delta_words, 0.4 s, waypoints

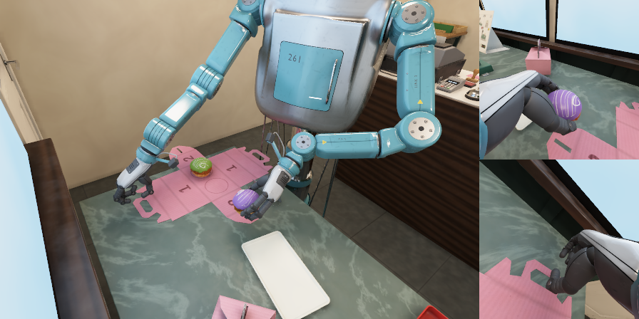R -290 601 610, 0 100 0, -84 0 -55, 17, tips 17 25 106, 17 70 107, 6 44 74. L 38 549 558, -70 71 4, 6 1 100, 65, tips 15 -7 124, 21 -88 126, 4 -85 126. Base. Camera 641, 2 58 81, 100 -3 0

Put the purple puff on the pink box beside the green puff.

R right 0 close 1t500499500i500500500m500500500 L left 49 away 88 cw 14 close 2t501499500i500501500m500501500 B500500500
